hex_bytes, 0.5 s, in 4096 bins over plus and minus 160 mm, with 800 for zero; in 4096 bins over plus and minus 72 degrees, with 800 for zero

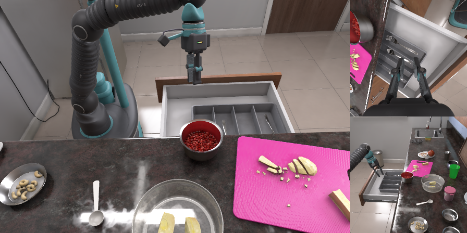R 31 448 576, -1 93 -38, -44 34 83, 21. Camera 1315, -4 73 68, 100 6 0

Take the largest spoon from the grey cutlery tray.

51B54DC378C18F730BC7E
